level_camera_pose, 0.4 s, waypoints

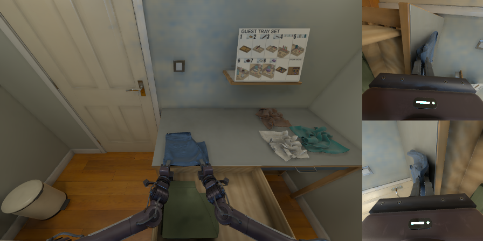R 122 683 358, -14 37 92, 1 93 -37, 10. L -74 683 355, 11 37 92, -1 -93 37, 7. Base. Head 0 43. Camera 1515, 0 68 73, 100 0 0
R530671340486537592501593463010 L482671339511537592499407537007 B500500500 E500500

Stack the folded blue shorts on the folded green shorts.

R532683306486566574499574433005 L483683306515567573500426568004
